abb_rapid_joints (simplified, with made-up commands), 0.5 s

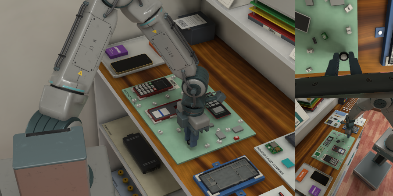R joints 37 40 -40 123 48 34 -38, 206 -390 47, 0 0 -100, -96 -28 0, 21. Torso joints 566. Base. Camera -817 -54 1094, 76 -15 -64, -19 -98 0
MoveAbsJ [36.6,40.5,-39.9,122.8,48.3,33.9,-38.2], v10, fine, tool0;
g_MoveTo 20.6;
Set_torso [566.3];
Set_base [0.0,0.0,0.0];

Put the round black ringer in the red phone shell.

MoveAbsJ [22.7,47.3,-42.1,108.5,46.2,43.0,-17.6], v300, fine, tool0;
g_MoveTo 16.8;
